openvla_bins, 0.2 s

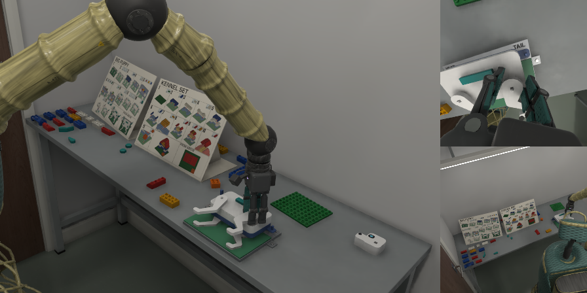R 99 191 1230, -4 91 42, 19 42 -89, 45. Base. Camera 781, 3 -90 -43

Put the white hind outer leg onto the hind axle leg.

128 128 128 128 126 127 130 128 128 128
